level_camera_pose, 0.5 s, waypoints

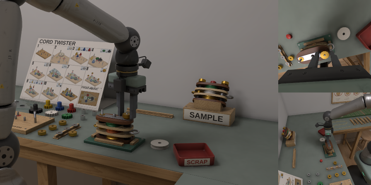R -35 331 1032, 0 100 1, 80 1 -60, 36. Camera 435, 0 25 97, 100 -1 0
R491583508500600501580501440036

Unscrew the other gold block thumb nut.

R491583508500600501580501440000
